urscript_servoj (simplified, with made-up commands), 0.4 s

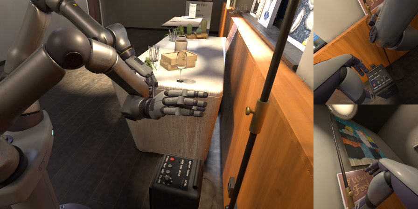R joints -11 48 98 48 -111 10, 614 -343 1075, 85 -52 1, -40 -65 65, 105, tips 17 -8 137, 28 112 138, 6 114 138, -17 111 134. L joints -31 32 105 -31 23 21, 525 -2 957, -8 -2 -100, -84 54 6, 55, tips 17 -16 137, 26 -87 138, 6 -88 138, -15 -89 134. Camera 373 -746 1332, 25 83 -49, 96 -28 1
right: servoj([-0.2003, 0.8334, 1.7065, 0.8448, -1.9390, 0.1758])
right: rq_move(2)
right: set_thumb([0.017, -0.008, 0.137])
right: set_index([0.028, 0.112, 0.138])
right: set_middle([0.006, 0.114, 0.138])
right: set_ring([-0.017, 0.111, 0.134])
left: servoj([-0.5351, 0.5521, 1.8267, -0.5419, 0.3961, 0.3640])
left: rq_move(123)
left: set_thumb([0.017, -0.016, 0.137])
left: set_index([0.026, -0.087, 0.138])
left: set_middle([0.006, -0.088, 0.138])
left: set_ring([-0.015, -0.089, 0.134])

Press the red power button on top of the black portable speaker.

right: servoj([-0.1996, 0.8347, 1.7047, 0.8444, -1.9389, 0.1754])
right: rq_move(0)
right: set_thumb([0.017, -0.012, 0.136])
right: set_index([0.028, 0.115, 0.137])
right: set_middle([0.005, 0.116, 0.138])
right: set_ring([-0.018, 0.116, 0.134])
left: servoj([-0.3927, 0.7371, 1.8054, -0.5422, 0.1292, 0.2638])
left: rq_move(118)
left: set_thumb([0.017, -0.015, 0.137])
left: set_index([0.026, -0.088, 0.138])
left: set_middle([0.005, -0.088, 0.138])
left: set_ring([-0.016, -0.089, 0.134])
